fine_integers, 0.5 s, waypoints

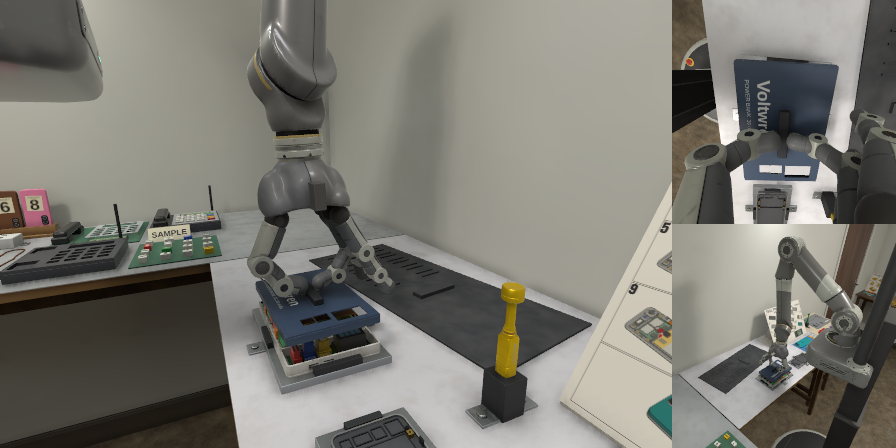R 370 4 71, 3 0 -100, 99 -11 3, 7, tips 0 -16 158, 30 95 176, 0 13 160, -30 102 174. Camera 184 -407 270, 47 85 -24, 87 -49 -3
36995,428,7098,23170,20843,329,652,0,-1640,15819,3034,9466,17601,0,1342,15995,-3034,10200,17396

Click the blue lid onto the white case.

37081,423,6409,23365,20524,402,0,0,-1216,15578,3034,9456,17603,0,593,15578,-3034,10955,16855
